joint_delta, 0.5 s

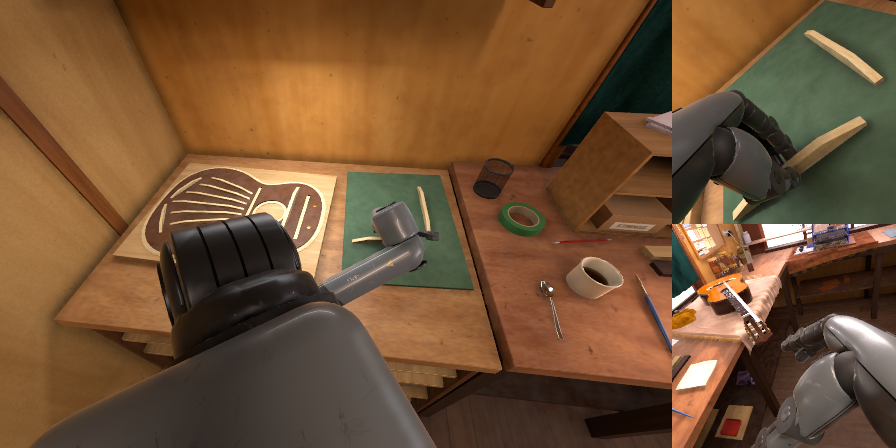R joints -40 60 64 118 -85 63 -129, 417 -426 1244, 47 60 -65, 77 -64 -3, 96, tips 17 -13 122, 29 106 123, 6 107 125, -18 107 121. L joints -15 15 -1 120 -19 -85 60, 425 424 893, 2 5 -100, -52 -85 -5, 5, tips 17 -36 124, 24 -58 125, 6 -57 125, -13 -40 64. Torso joints 724. Base. Head 62 48. Camera 87 70 1477, 31 59 -75, 89 -46 0

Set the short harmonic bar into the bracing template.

R499499502502500501501500 L482543571572610497381495t502486495i499507497m500506497r500499495 B500500500
